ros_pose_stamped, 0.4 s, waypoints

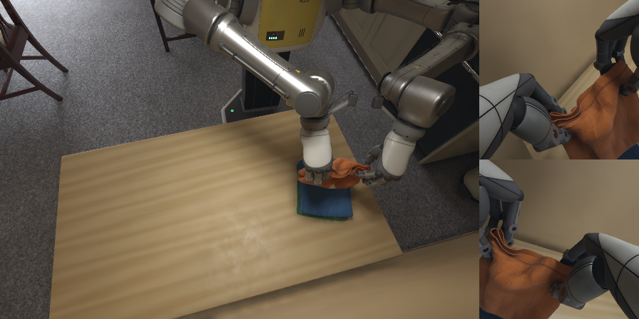R 704 -60 242, -3 18 -98, 98 -18 -6, 6, tips 18 44 132, 24 66 135, 6 68 135, -11 62 131. L 736 54 241, -12 -14 -98, -94 35 7, 5, tips 16 -34 135, 27 -55 136, 6 -57 137, -11 -51 132. Base. Camera 952 -320 871, -44 8 -89, 16 99 0
right_pose: {position: {x: 0.7042, y: -0.0604, z: 0.2417}, orientation: {x: -0.767, y: -0.635, z: -0.047, w: 0.079}}
right_gripper: {position: 0.0061}
right_thumb: {thumb_x: 0.0177, thumb_y: 0.0444, thumb_z: 0.1322}
right_index: {index_x: 0.0240, index_y: 0.0656, index_z: 0.1347}
right_middle: {middle_x: 0.0063, middle_y: 0.0678, middle_z: 0.1351}
right_ring: {ring_x: -0.0110, ring_y: 0.0621, ring_z: 0.1309}
left_pose: {position: {x: 0.7364, y: 0.0541, z: 0.2408}, orientation: {x: 0.572, y: -0.815, z: 0.023, w: 0.089}}
left_gripper: {position: 0.0055}
left_thumb: {thumb_x: 0.0158, thumb_y: -0.0344, thumb_z: 0.1353}
left_index: {index_x: 0.0266, index_y: -0.0553, index_z: 0.1360}
left_middle: {middle_x: 0.0059, middle_y: -0.0570, middle_z: 0.1367}
left_ring: {ring_x: -0.0110, ring_y: -0.0513, ring_z: 0.1317}
base: {forward: 0.0000, left: 0.0000, turn_left: 0.000}

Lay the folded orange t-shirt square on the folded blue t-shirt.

right_pose: {position: {x: 0.7296, y: -0.0596, z: 0.2317}, orientation: {x: -0.772, y: -0.629, z: -0.086, w: 0.032}}
right_gripper: {position: 0.0000}
right_thumb: {thumb_x: 0.0187, thumb_y: 0.0562, thumb_z: 0.1269}
right_index: {index_x: 0.0238, index_y: 0.0568, index_z: 0.1317}
right_middle: {middle_x: 0.0062, middle_y: 0.0621, middle_z: 0.1330}
left_pose: {position: {x: 0.7619, y: 0.0549, z: 0.2308}, orientation: {x: 0.577, y: -0.812, z: 0.071, w: 0.054}}
left_gripper: {position: 0.0000}
left_thumb: {thumb_x: 0.0188, thumb_y: -0.0603, thumb_z: 0.1262}
left_index: {index_x: 0.0217, index_y: -0.0418, index_z: 0.1312}
left_middle: {middle_x: 0.0059, middle_y: -0.0481, middle_z: 0.1324}
left_ring: {ring_x: -0.0110, ring_y: -0.0513, ring_z: 0.1318}
base: {forward: 0.0000, left: -0.0002, turn_left: 0.000}
